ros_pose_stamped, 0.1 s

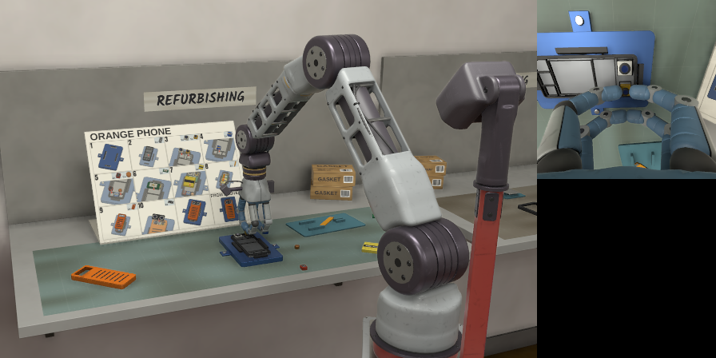R 702 -434 27, 0 0 -100, 51 -86 1, 8, tips 18 -13 131, 18 12 131, -18 6 129, -18 -6 129. Base. Camera 437 1169 661, 14 -95 -29, -99 -14 1
pose: {position: {x: 0.7015, y: -0.4341, z: 0.0272}, orientation: {x: 0.964, y: 0.266, z: 0.001, w: 0.003}}
gripper: {position: 0.0082}
thumb: {thumb_x: 0.0184, thumb_y: -0.0126, thumb_z: 0.1307}
index: {index_x: 0.0184, index_y: 0.0115, index_z: 0.1311}
middle: {middle_x: -0.0184, middle_y: 0.0060, middle_z: 0.1291}
ring: {ring_x: -0.0184, ring_y: -0.0059, ring_z: 0.1293}
base: {forward: 0.0000, left: 0.0000, turn_left: 0.000}

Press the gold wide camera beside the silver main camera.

pose: {position: {x: 0.7010, y: -0.4342, z: 0.0257}, orientation: {x: 0.964, y: 0.266, z: 0.002, w: 0.003}}
gripper: {position: 0.0000}
thumb: {thumb_x: 0.0184, thumb_y: -0.0067, thumb_z: 0.1269}
index: {index_x: 0.0184, index_y: 0.0015, index_z: 0.1251}
middle: {middle_x: -0.0184, middle_y: 0.0002, middle_z: 0.1256}
ring: {ring_x: -0.0184, ring_y: -0.0001, ring_z: 0.1257}
base: {forward: -0.0001, left: 0.0000, turn_left: 0.000}
